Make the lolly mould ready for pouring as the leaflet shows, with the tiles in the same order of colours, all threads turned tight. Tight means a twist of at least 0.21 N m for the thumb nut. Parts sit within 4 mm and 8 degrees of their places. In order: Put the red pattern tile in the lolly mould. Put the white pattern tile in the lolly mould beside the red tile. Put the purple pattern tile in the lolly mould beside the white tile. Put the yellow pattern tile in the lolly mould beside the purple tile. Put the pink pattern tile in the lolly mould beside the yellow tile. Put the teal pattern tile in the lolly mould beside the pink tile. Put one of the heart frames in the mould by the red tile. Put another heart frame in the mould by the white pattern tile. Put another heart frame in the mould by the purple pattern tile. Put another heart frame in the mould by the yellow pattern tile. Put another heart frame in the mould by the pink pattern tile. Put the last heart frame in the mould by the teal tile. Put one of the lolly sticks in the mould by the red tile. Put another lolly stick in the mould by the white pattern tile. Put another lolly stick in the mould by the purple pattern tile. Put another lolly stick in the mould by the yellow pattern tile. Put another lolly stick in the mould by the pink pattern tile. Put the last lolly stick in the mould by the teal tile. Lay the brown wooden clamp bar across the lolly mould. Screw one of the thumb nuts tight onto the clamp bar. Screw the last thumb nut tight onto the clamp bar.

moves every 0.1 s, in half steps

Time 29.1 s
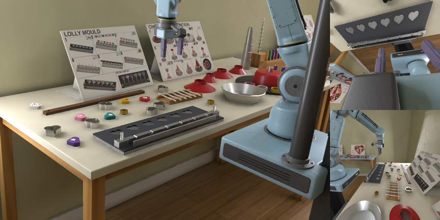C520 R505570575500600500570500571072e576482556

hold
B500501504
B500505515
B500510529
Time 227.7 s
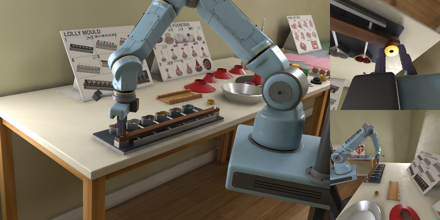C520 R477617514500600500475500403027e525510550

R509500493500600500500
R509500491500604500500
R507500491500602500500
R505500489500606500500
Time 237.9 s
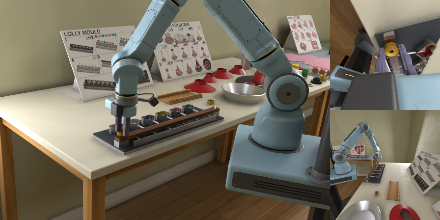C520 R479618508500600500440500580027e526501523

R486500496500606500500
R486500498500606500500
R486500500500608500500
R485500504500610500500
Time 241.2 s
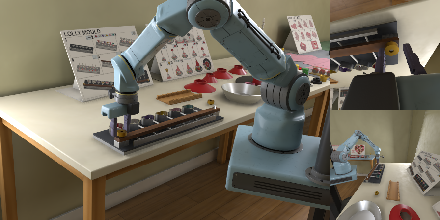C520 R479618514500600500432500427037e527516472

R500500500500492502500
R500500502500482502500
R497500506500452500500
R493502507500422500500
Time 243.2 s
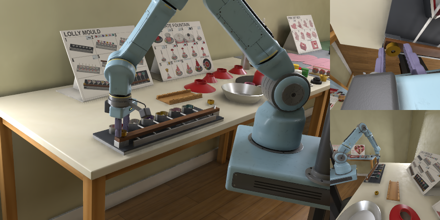C520 R476618507500600500525500597037e525502511

R516500498500390500500
R516500502500392500500
R515500506500392500500
R515500508500388500500
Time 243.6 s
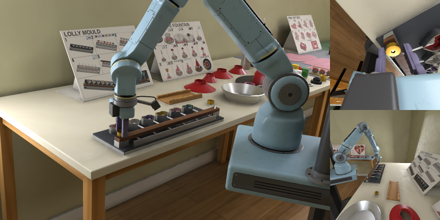C520 R479618507500600501454500589037e526501519

R513500512500388500500
R511500513500388500500
R506500515500390500500
R502500516500390500500
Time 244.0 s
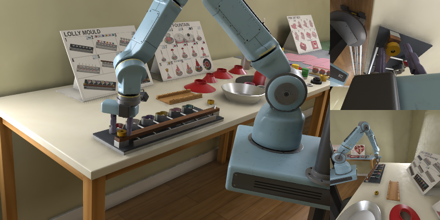C520 R481618511499600501401499513037e527502530

R500502516498390500500
R498502516498392500500
R494500513500402500500
R493500509500422500500
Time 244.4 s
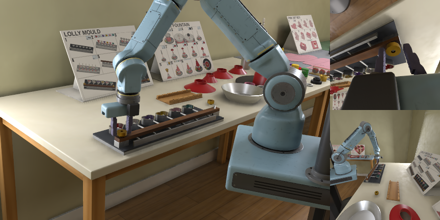C520 R480618514499600500420500440037e526505540

R492500503500448500500
R492500499500476500500
R495500495500492500500
R498500498
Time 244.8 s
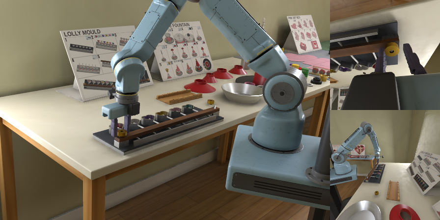C520 R479618514500600500432500426037e525506543

hold
hold
R498500498500500500485
hold
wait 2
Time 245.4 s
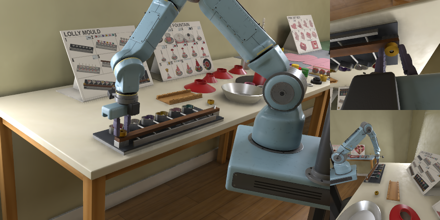C520 R479618514500600500433500426028e525506543

hold
R498500498498502500493
R500500498498514502500
R502500496500538502504
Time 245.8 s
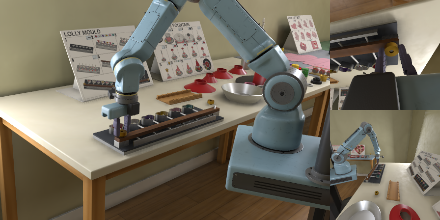C520 R479618514500600500430500429027e525506543

R503500492500566500500
R503500488500592500500
R501500488500606500500
R499500488500608500500
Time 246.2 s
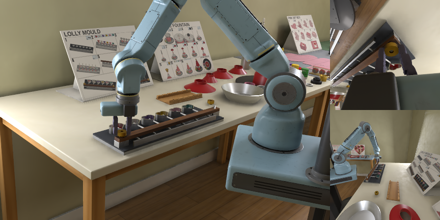C520 R480618512500600500401500485027e526504535

R497500488502608500500
R493500487502610500500
R491500489502610500500
R489500491500608500500
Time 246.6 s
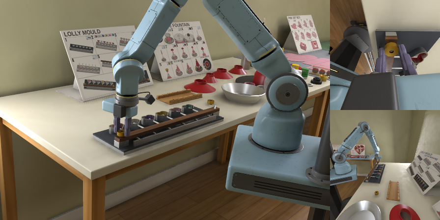C520 R480618509500600500421500562027e526502525

R489500493500610500500
R487500494502608500500
R486500498502608500500
R486500500502608500500
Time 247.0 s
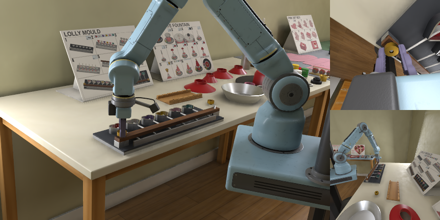C520 R477618508501600500492500600027e526502516

R485500504502608500500
R487500507502608500500
R489500509502608500500
R491500511502608500500
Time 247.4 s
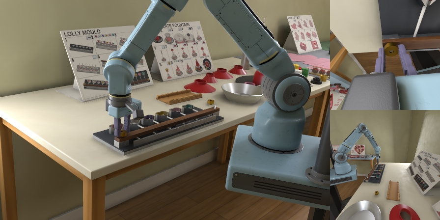C520 R475618508501600500568500573027e525503508

R493500511500608500500
R494500513500610500500
R497500512500600498500
R499500512500590498500
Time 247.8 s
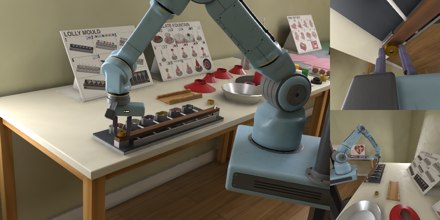C520 R474618511500600499599500511027e525505500

R501500510500574500500
R501500508500556500500
R501500506500544500500
R502500504500542500500
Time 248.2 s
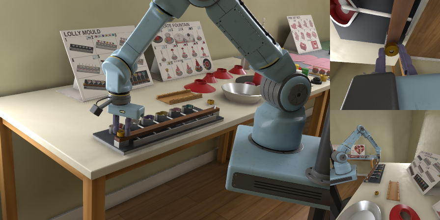C520 R474618512500600499592500460027e525506495

R502500504500540500500
R502500504500540500500
R502500504500540500500e499502490
R502500504500540498500
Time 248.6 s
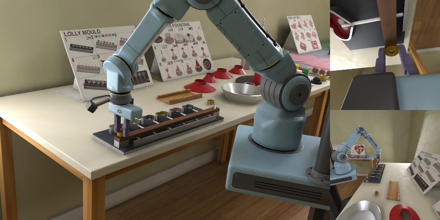C520 R474618513500600499572500431027e525507492

R502500502500534498500
R502500502500524500500
R498500500500490500500
hold
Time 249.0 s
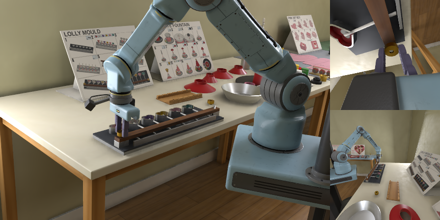C520 R475618514500600499561499421027e525507491

hold
R500500500
hold
R500500500500504500500
R500500500500514500500
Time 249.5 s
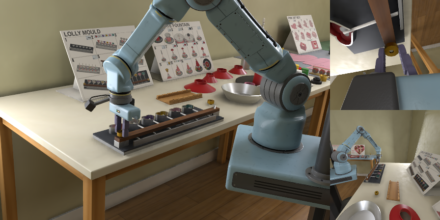C520 R475618514501600499565499424027e525507491

R502500502500522500500
R502500502500526500500
R502500502500524500500
hold
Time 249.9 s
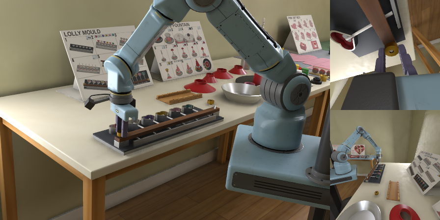C520 R475618514500600499552499414027e525508489

R500500500
hold
hold
R500500500500502500510
R500500500500502500508
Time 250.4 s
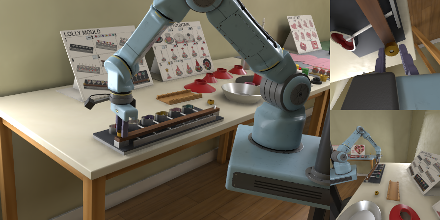C520 R475618514500600499551499414034e525508489

hold
hold
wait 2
R500496502
R498490504
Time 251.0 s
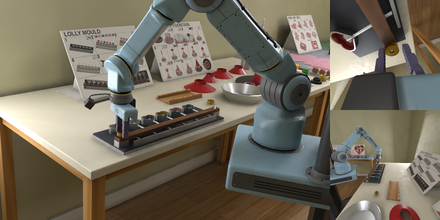C520 R475618514500600499550499414035e525508489

R498478504
R503468506500498500500
R523468529500484500500
R544476555500468500505
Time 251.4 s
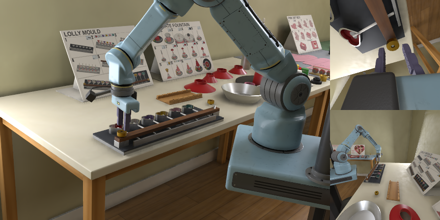C520 R477612517500600500555499416035e529503491

R557486577500456500500
R566492586500448500500
R568496587500442500500
R568498587500438500500
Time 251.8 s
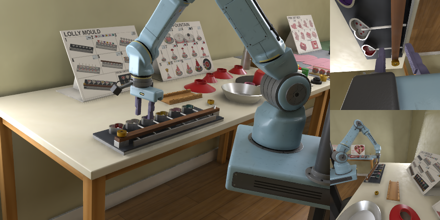C520 R490610535500600499582500443040e534495508

R566500586500434500500
R566500586500432500500
R565500584500430500500
R563500582502428500500
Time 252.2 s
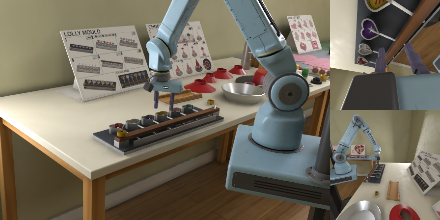C520 R503610552500600499599500484040e540491527

R563500584502428500500
R563500580500428498500
R565500582500426498500
R565500582500426500500
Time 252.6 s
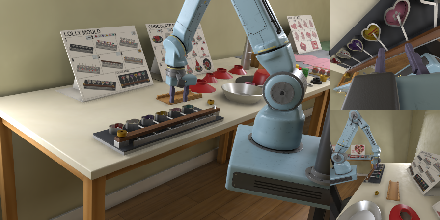C520 R518610573501600500589500546040e548489543

R563500582500426500500
R563500584500426500500
R563500582500428500500
R565500582502430500500
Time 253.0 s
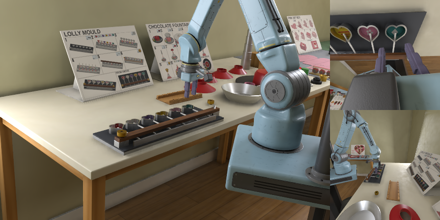C520 R532610591500600500551500586040e559489559

R565500582502432500500
R566500586500432500500
R568502587500434500500
R566506586500436500500
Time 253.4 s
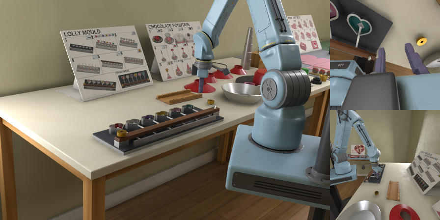C520 R546610610500600500502500600040e572492571

R567516584500442500500
R563526582500448500500
R551540564500460500500
R535550544500472500500
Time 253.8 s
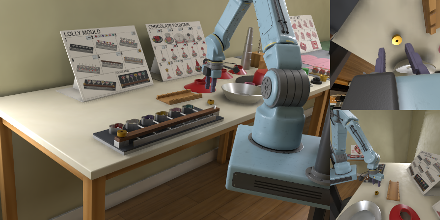C520 R560616628501600500463500593040e583500585

R515542524
R505528509502496500500
R502514502
R500506498
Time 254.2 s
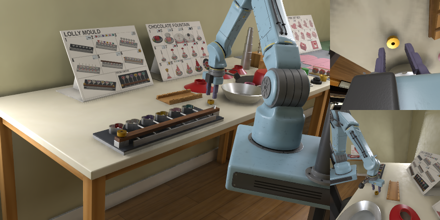C520 R562623631500600500457500590040e584505590

hold
hold
hold
R502514502
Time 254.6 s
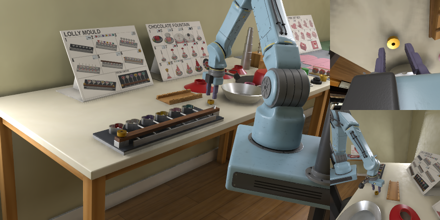C520 R562623631500600500457500590040e584505590

R502526504498498502500
R500528504
R500520502
R498514502
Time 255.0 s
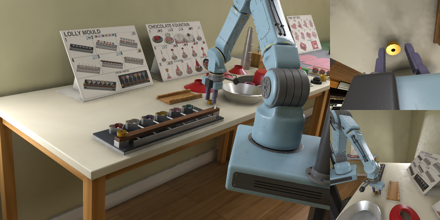C520 R562628631500600499456500590040e584508593

R498508504
hold
hold
R500500500500500500482
hold
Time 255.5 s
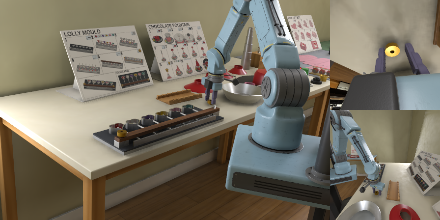C520 R561629632500600499456500590040e583509594

hold
hold
hold
hold
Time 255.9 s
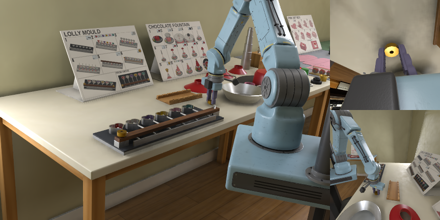C520 R561629632500600499456500590027e583509594

hold
hold
R500482500500500500493
R500462500500496500500
R500442496500478500500
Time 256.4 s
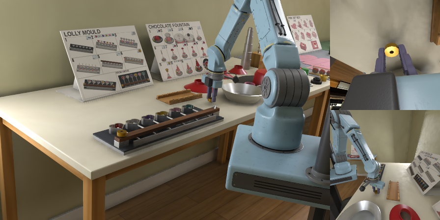C520 R561626632500600500455500590027e584507592

R499428490500456500504
R499424476500436500500
R499426460500424500500
R499442443500420500500
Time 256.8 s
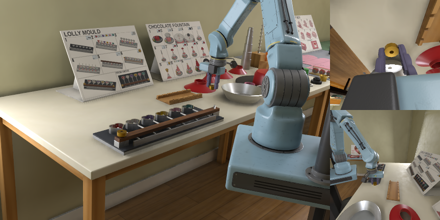C520 R561612628500600500426500567027e591497582

R496458433500416500500
R495478425498416500500
R495492419498418500500
R496500417498420500500
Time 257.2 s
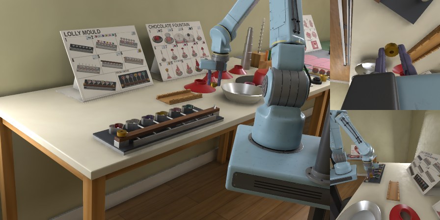C520 R561604611500600500400500503027e596490573

R496506417498424500500
R497514425500436502500
R496520435500450502500
R497520459498472500500
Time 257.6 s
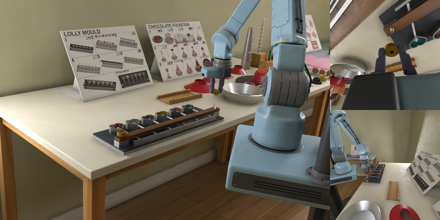C520 R560606596500600500409500458027e596487568

R498520480498488500500
R501512492
R500504498
R500500500500500500500
